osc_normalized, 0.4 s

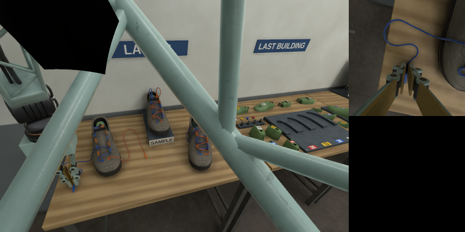R 760 431 22, 0 0 -100, 9 -100 0, 6. Camera 305 176 585, 79 -25 -56, -28 -96 3

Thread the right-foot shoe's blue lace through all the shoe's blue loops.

[0.002, -0.010, 0.073, 0.006, -0.014, 0.028, 1.00]
